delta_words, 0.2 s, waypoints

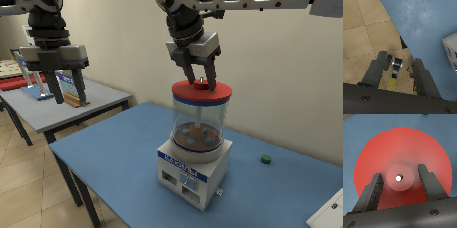R 79 119 405, 35 88 32, 68 0 -73, 56. L -253 150 371, 0 100 0, 98 0 18, 42. Base. Head -4 28. Camera 482, 0 47 88, 100 0 0

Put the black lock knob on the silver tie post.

R up 2 L right 0 B500500500
